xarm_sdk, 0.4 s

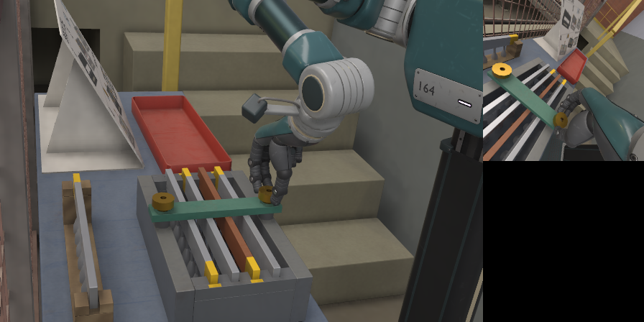R 421 -32 121, 0 0 -100, -21 -98 0, 24, tips 15 27 124, 24 65 125, 6 65 125, -10 43 56, -22 41 51. Base. Camera 968 573 549, -57 -70 -43, -80 59 10
arm.set_servo_cartesian([420.7, -31.6, 120.6, -179.8, 0.1, -11.9])
arm.set_gripper_position(209)
arm.move_thumb(14.7, 26.6, 124.0)
arm.move_index(24.1, 65.3, 125.3)
arm.move_middle(6.1, 65.1, 124.6)
arm.move_ring(-10.4, 42.7, 55.8)
arm.move_little(-21.9, 41.5, 50.6)
base.move(0.0, 0.0, 0.0)

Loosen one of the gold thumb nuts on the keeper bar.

arm.set_servo_cartesian([422.8, -31.8, 120.4, -179.9, -0.5, 43.2])
arm.set_gripper_position(78)
arm.move_thumb(17.9, 46.8, 118.0)
arm.move_index(22.8, 56.4, 123.0)
arm.move_middle(6.1, 57.1, 121.7)
arm.move_ring(-10.2, 42.3, 55.9)
arm.move_little(-21.4, 41.3, 50.9)
